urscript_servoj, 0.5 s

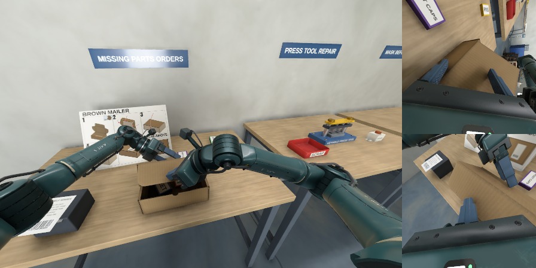R joints 63 39 -61 127 -121 66 26, 433 -3 177, 43 63 -64, 82 -57 -1, 0. L joints 77 14 -75 46 -55 75 -18, 584 -9 112, -16 -78 -60, -57 -42 70, 93. Torso joints 335. Base. Camera 117 -22 490, 85 -21 -48, -24 -97 0
servoj([1.0990, 0.6750, -1.0573, 2.2159, -2.1187, 1.1472, 0.4587]) # right
rq_move(255) # right
servoj([1.3460, 0.2474, -1.3134, 0.7948, -0.9657, 1.3150, -0.3090]) # left
rq_move(40) # left
set_torso([0.335])
set_base([0.000, 0.000, 0.0000])

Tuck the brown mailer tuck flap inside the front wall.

servoj([1.0199, 0.6736, -1.0960, 2.1369, -2.1864, 1.0565, 0.3937]) # right
rq_move(254) # right
servoj([1.3277, 0.3148, -1.3172, 0.9438, -1.0100, 1.2116, -0.3156]) # left
